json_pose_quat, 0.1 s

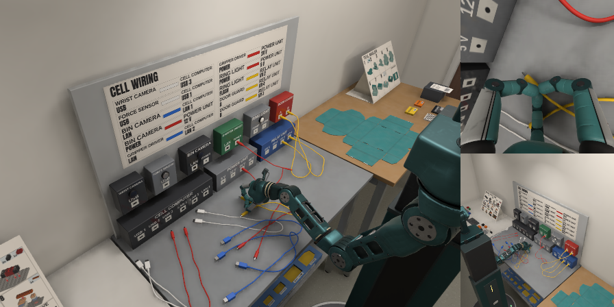R 36 -594 6, 5 -56 -83, -7 82 -56, 1, tips 0 -6 131, 9 5 135, -9 5 135. Base. Camera 761 16 976, -57 -55 -61, -70 71 1
{"arm": {"position": [0.036, -0.594, 0.006], "rotation": [0.013, -0.043, 0.955, -0.293], "gripper": 0.001, "thumb": [0.000, -0.006, 0.131], "index": [0.009, 0.005, 0.135], "middle": [-0.009, 0.005, 0.135]}, "base": [0.000, 0.000, 0.000]}

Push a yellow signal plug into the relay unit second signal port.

{"arm": {"position": [0.036, -0.594, 0.004], "rotation": [0.014, -0.043, 0.955, -0.293], "gripper": 0.000, "thumb": [0.000, 0.000, 0.128], "index": [-0.005, -0.003, 0.122], "middle": [0.005, -0.003, 0.121]}}
